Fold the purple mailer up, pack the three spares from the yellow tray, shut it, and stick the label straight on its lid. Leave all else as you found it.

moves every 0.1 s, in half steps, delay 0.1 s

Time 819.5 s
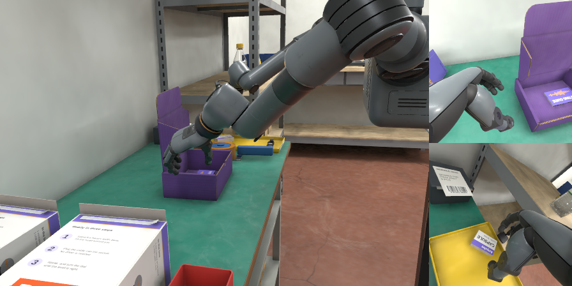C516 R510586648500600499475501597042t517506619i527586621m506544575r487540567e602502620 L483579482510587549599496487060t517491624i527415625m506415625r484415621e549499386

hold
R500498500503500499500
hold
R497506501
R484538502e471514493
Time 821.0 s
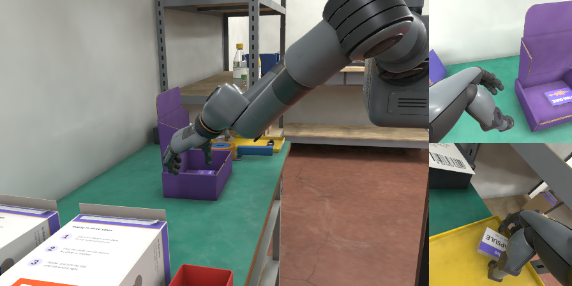C516 R506608653500600500480500598042t517506619i527586621m506544575r487540567e590515616 L483579482510587549599496487060t517491624i527415625m506415625r484415621e549499386

hold
R500502500t500502496i500497496
R500504500t501505493i500495493
R500506500t500505493
R500506500t500505493i500496493
R500506500t500505495i500496495
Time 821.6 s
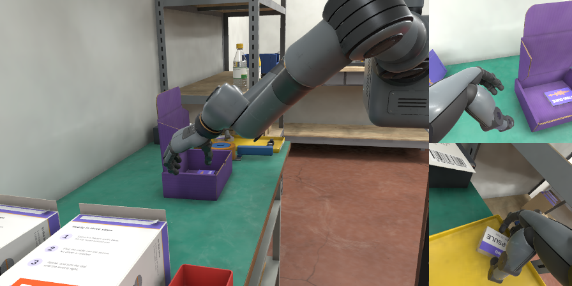C516 R506609653500600500480500598035t517511612i527581614m506544575r487540567e590516616 L483579482510587549599496487060t517491624i527415625m506415625r484415621e549499386

R500506500t500505496i500495496
R500506500t500505498i500495498
R500504500t500501500i500499500
Rt501503501i500496500m500500498r500500498
Rt501507500i500493499m500500497r500500497
Rt501508499i500492498
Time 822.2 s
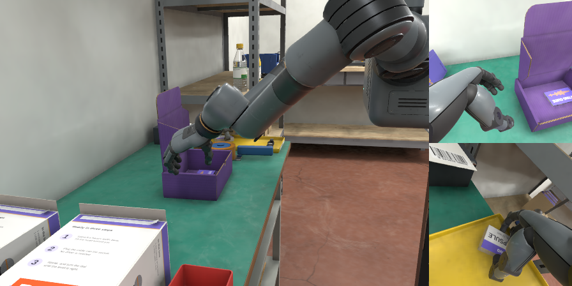C516 R505611653500600500480500598029t517515609i527577610m506544574r487540566e589517615 L483579482510586549599496487060t517491624i527415625m506415625r484415621e549499386

Rt500509498i499491497m500500497r500500497
Rm500500497r500500497
Rt501509498i499491497m500500497
Rm500500497r500500497
R502494501e500490500
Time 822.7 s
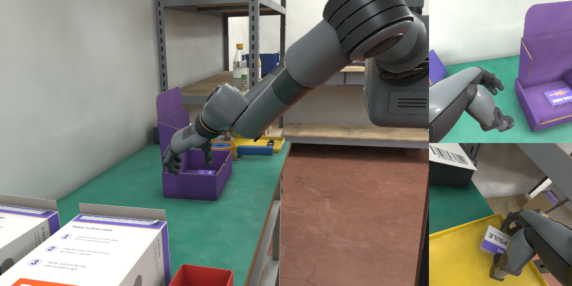C516 R505611653500600500480500598027t517517608i527576609m506544569r487540561e589517615 L483579482510587549599496487060t517491624i527415625m506415625r484415621e549499386

R502486501m500500497r500500497
R500476500
R500470500m500500497r500501498
R498456499
R499442494
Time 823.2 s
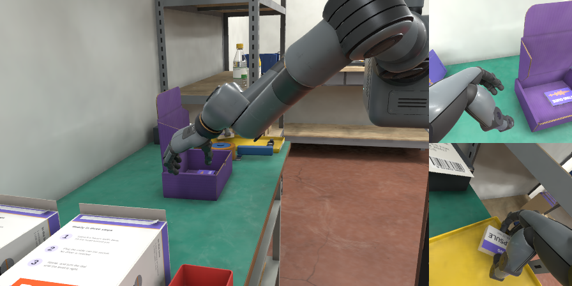C516 R506606653500600500480500598027t517517608i527576609m506544565r487541558e590514616 L483579482510587549599496487060t517491624i527415625m506415625r484415621e549499386

R494444462500496500500m500501499r500501499
R491454427500492500500e506468502
R487462407500484500500
R488466406498476499500
R490468407498472499500
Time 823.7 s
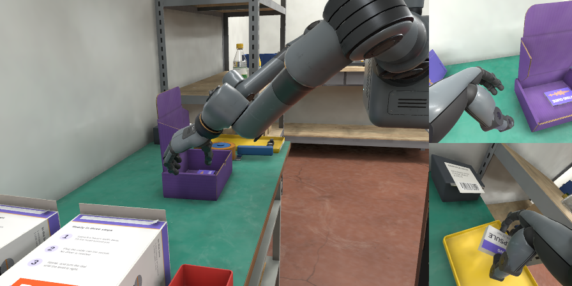C516 R504593637499600500471500596027t517517608i527576609m506545564r487542557e594506617 L483579482510586549599496487060t517491624i527415625m506415625r484415621e549499386

R493472406500472500500
R491474405500472500500e499482497
R492478403498472499500e498480496
R492480401498470499500e492486494
R492484403500470500500
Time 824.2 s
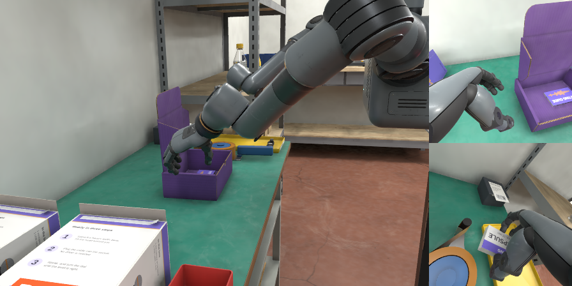C516 R501585612500600500447500585027t517517608i527576609m506545564r487542557e595501617 L483579482510587549599496487060t517491624i527415625m506415625r484415621e549499386

R492486403500472500500
R490488402498472499500
R489490401498470499500e474494488
R489492401500470500500e468494483
R490494400500470500500
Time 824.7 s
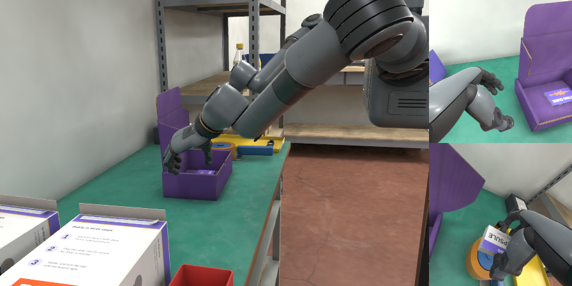C516 R499582585500600500426500567027t517517608i527576609m506545564r487542557e591500615 L483579482510587549599496487060t517491624i527415625m506415625r484415621e549499386

R487496400500470500500
R484500401498470499500
R483500402498470499500e457506474
R480502403499472502500e453500466
R478502404499472502500
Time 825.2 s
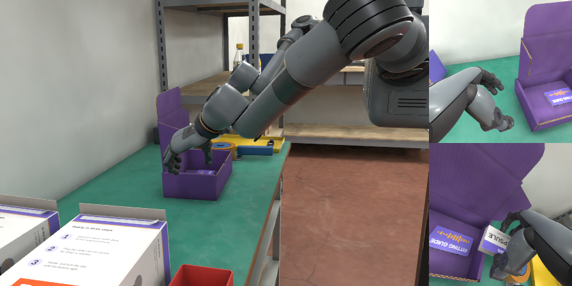C516 R495581558500600500410500544027t517517608i527576609m506545564r487542557e580501609 L483579482510587549599496487060t517491624i527415625m506415625r484415621e549499386

R475504404500470500500
R471504404500472500500
R469506405500482500500e446512445
R467506406499492502500e446512437
R461506407e447516431
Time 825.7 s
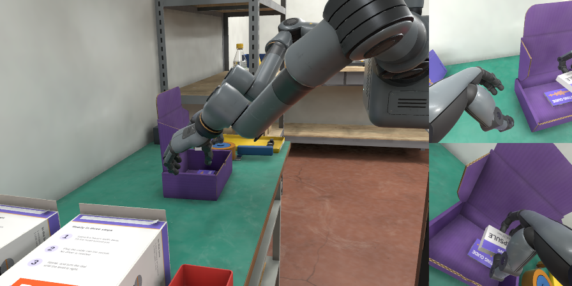C516 R487583532500600500403500523027t517517608i527576609m506545564r487542557e566504597 L483579482510587549599496487060t517491624i527415625m506415625r484415621e549499386

R463506415e452518427
R477502448
R492500483
hold
hold
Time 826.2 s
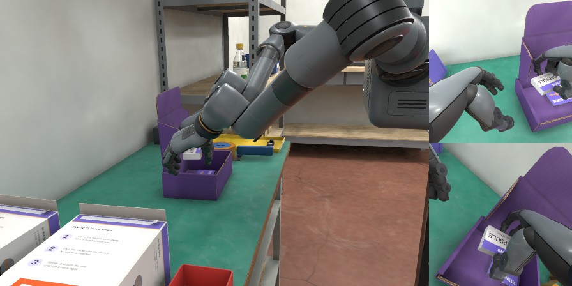C516 R481584518500600500403500523027t517517608i527576609m506545564r487542557e556507583 L482579482510586549599496487060t517491624i527415625m506415625r484415621e549499386

hold
hold
R500542500
R500586500
R502606501e494556484
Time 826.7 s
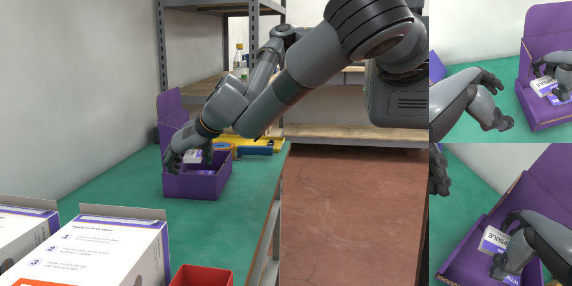C516 R481593518500600500403500523027t517517608i527576609m506545564r487542557e556512582 L483579482510587549599496487060t517491624i527415625m506415625r484415621e549499386

R501598503
R502568501t503509498r500501500
R503538499
R500522500
R500520500
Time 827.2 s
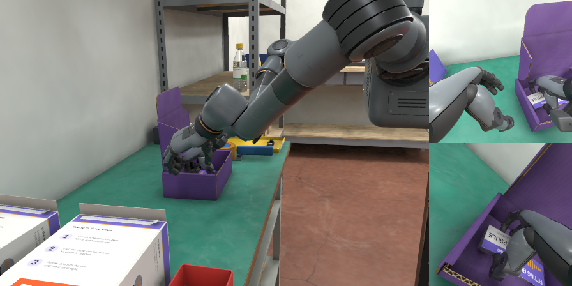C516 R481609518500600500403500523027t518517608i527576609m506545564r486543557e555521579 L483579482510586549599496487060t517491624i527415625m506415625r484415621e549499386

R500512500
hold
hold
Rt501507499i499493499
R500496500t500502500i500498500
R500492500t500499500i500501500
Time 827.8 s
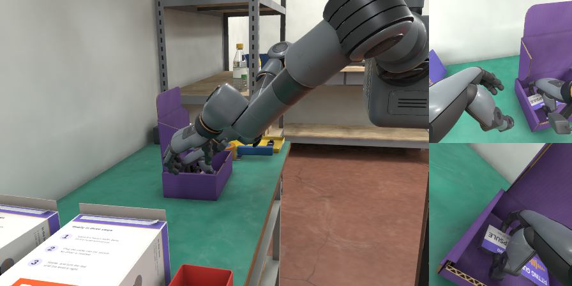C516 R481611518499600500403499523028t518516608i527576609m506545564r486543557e555523579 L483579482510587549599496487060t517491624i527415625m506415625r484415621e549499386

R500488500
R500480500t500498501i500501501
R500466500t500497502i500502502e500474507
R500440500t500493507i500505507m500500502r500499502e499456509
R500418500t500489513i501510514m500499505r500499505e501446513
